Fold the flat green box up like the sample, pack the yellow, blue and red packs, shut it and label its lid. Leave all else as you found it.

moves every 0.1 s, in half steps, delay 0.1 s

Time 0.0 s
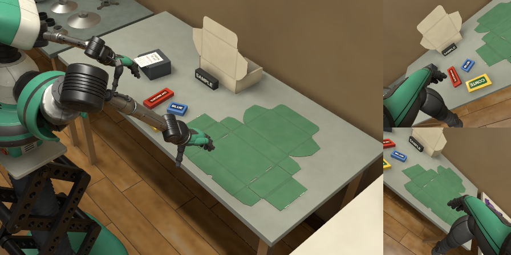C542 R501762506500600501569500573096t515488623i521606624m504606625r487607622l472604602e442653451 L441762602501600500431500427096t515512623i521394624m504394625r487393622l472396602e355729633

hold
E510505
E535516
E565530
E587539
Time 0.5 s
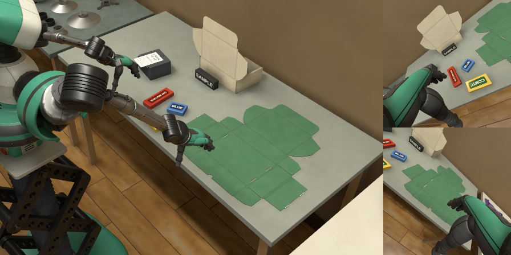C542 R501762506500600501569500573096t515488623i521606624m504606625r487607622l472604602e442653451 L441762602501600500431500427096t515512623i521394624m504394625r487393622l472396602e355729633

E589540
E569531
hold
hold
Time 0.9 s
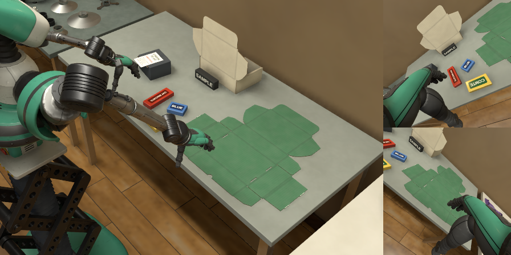C542 R501762506500600501569500573096t515488623i521606624m504606625r487607622l472604602e442653451 L441762602501600500431500427096t515512623i521394624m504394625r487393622l472396602e355729633

hold
hold
hold
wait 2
B500499500
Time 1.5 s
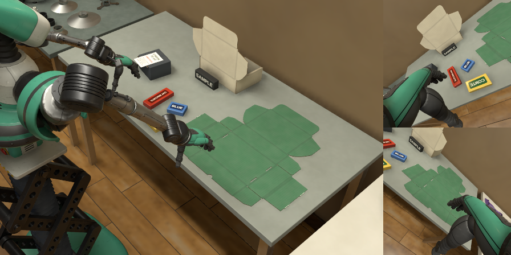C542 R501762506500600501569500573096t515488623i521606624m504606625r487607622l472604602e442653451 L441762602501600500431500427096t515512623i521394624m504394625r487393622l472396602e355729633

B499495499
B498490498
B498484498
B497478497
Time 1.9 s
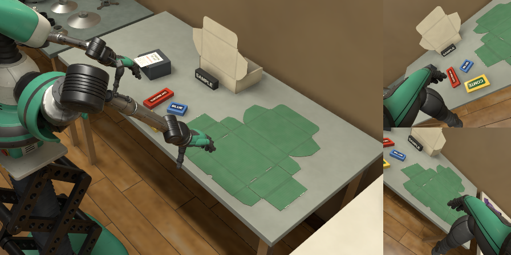C542 R503761503500600500569500572096t515488623i521606624m504606625r487607622l472604602e444653447 L443762599501600500431500428096t515512623i521394624m504394625r487393622l472396602e357729630

B496473496
B495469495
B495465495
B494462494
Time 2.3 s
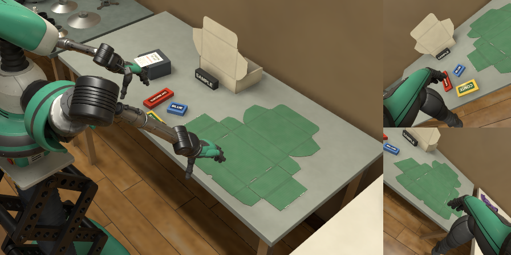C542 R512762490500600501570500571096t515488623i521606624m504606625r487607622l472604602e451653435 L453762587501600500430500428096t515512623i521394624m504394625r487393622l472396602e367729619

B493458494
B493455493
B493453493
B492451492
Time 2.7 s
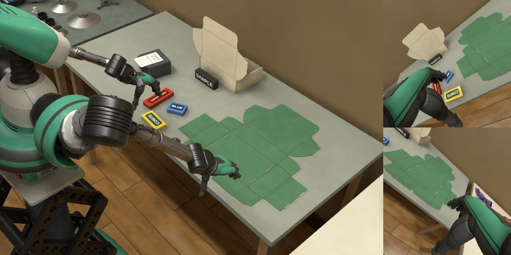C542 R523762471500600501572500570096t515488623i521606624m504606625r487607622l472604602e461653418 L466762570501600500429500430096t515512623i521394624m504394625r487393622l472396602e381729604

B492450492
B492449492
B492449493
B492450493
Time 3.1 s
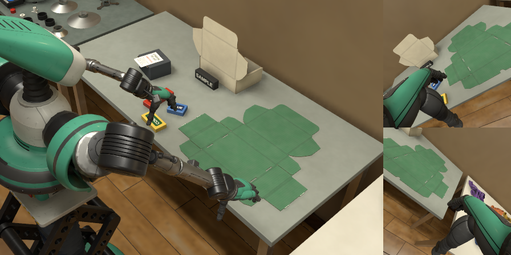C542 R535762450500600501573500568096t515488623i521606624m504606625r487607622l472604602e472653398 L480762549501600500427500432096t515512623i521394624m504394625r487393622l472396602e396729585

B492452492
B492453492
B493455493
B494459494
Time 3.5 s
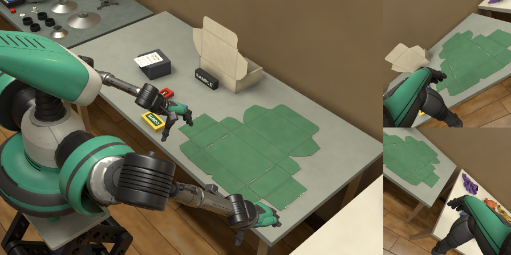C542 R546762429500600501575500566096t515488623i521606624m504606625r487607622l472604602e482653379 L494762530500600500425500433096t515512623i521394624m504394625r487393622l472396602e410729568

B494462495
B495466495
B496470495
B496475496
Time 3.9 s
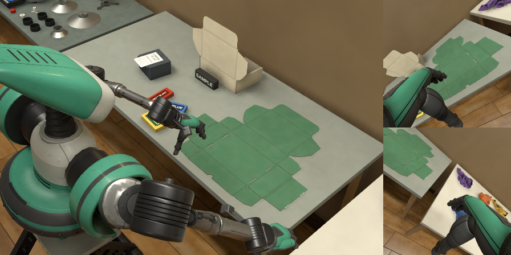C542 R554762414500600501576500565096t515488623i521606624m504606625r487607622l472604602e489653365 L503762515500600500424500435096t515512623i521394624m504394625r487393622l472396602e420729555

B497480497
B498485498
B499491499
hold
